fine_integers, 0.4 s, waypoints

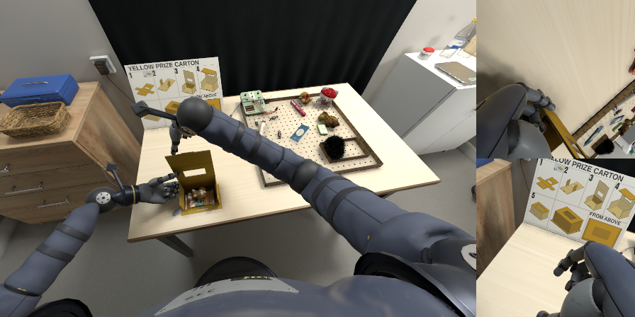R 509 140 964, -6 41 -91, 100 6 -5, 34, tips 15 13 124, 15 80 125, 7 43 74, -10 41 65, -22 39 59. L 453 149 841, 25 -96 10, -25 4 97, 53, tips 15 -1 124, 15 -93 126, 7 -44 74, -10 -40 66, -21 -39 59. Head -7 54. Camera 122 -9 1391, 58 -7 -81, -13 -99 0
50938,14034,96443,-19200,-20113,-3638,3367,1504,1329,12424,1528,8043,12511,659,4349,7386,-961,4066,6547,-2152,3914,5904,45322,14870,84097,14788,101,3935,5291,1533,-76,12417,1546,-9337,12566,659,-4397,7450,-974,-3992,6589,-2133,-3943,5910,-1280,9491

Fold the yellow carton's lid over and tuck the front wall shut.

49353,13942,96355,-19220,-20108,-3650,3343,1497,1356,12423,1529,8020,12506,658,4350,7396,-964,4069,6462,-2119,3916,5858,45328,14909,84097,14788,88,3934,5275,1522,-55,12457,1543,-9333,12568,661,-4400,7372,-984,-4080,6483,-2120,-3955,5913,-1275,9491
